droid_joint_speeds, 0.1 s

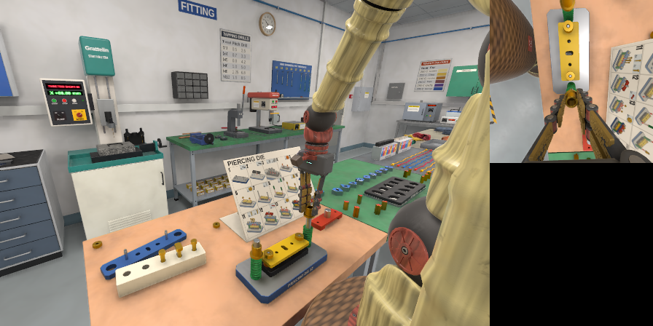R joints 22 -11 34 116 0 41 60, 393 -142 164, 0 0 -100, 99 15 0, 24. Torso joints 238. Base. Camera -44 337 496, 83 -47 -29, -49 -87 1

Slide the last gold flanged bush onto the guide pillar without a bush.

[0.03, 0.11, 0.12, -0.02, 0.06, -0.21, -0.07, 1.00, 0.000, 0.000, 0.000, 0.00]
